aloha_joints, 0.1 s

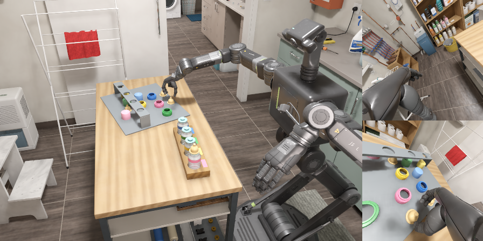R joints 82 84 -88 83 -121 56 -122, 464 -631 76, 1 0 -100, 70 -72 0, 49, tips 15 15 125, 24 79 125, 6 79 126, -10 40 66, -21 39 60. L joints 96 88 -53 125 84 -98 48, 349 395 317, 0 0 -100, -97 -25 0, 96, tips 15 12 123, 21 -106 124, 4 -106 125, -13 -107 122, -28 -104 102. Torso joints 275. Base. Camera 738 960 950, -17 -81 -55, -98 22 -2
[1.678, 1.542, -0.928, 2.190, 1.475, -1.718, 0.831, 1.00, 0.015, 0.012, 0.123, 0.021, -0.106, 0.124, 0.004, -0.106, 0.125, -0.013, -0.107, 0.122, -0.028, -0.104, 0.102, 1.425, 1.458, -1.543, 1.456, -2.115, 0.981, -2.134, 0.51, 0.015, 0.015, 0.125, 0.024, 0.079, 0.125, 0.006, 0.079, 0.126, -0.010, 0.040, 0.066, -0.021, 0.039, 0.060, 0.275, 0.000, 0.000, 0.000]

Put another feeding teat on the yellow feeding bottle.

[1.678, 1.542, -0.928, 2.190, 1.475, -1.718, 0.831, 1.00, 0.015, 0.012, 0.123, 0.021, -0.106, 0.124, 0.004, -0.106, 0.125, -0.013, -0.107, 0.122, -0.028, -0.104, 0.102, 1.416, 1.453, -1.549, 1.453, -2.124, 0.974, -2.121, 0.51, 0.015, 0.014, 0.125, 0.024, 0.079, 0.125, 0.006, 0.079, 0.125, -0.010, 0.040, 0.066, -0.021, 0.039, 0.059, 0.275, 0.000, 0.000, 0.000]
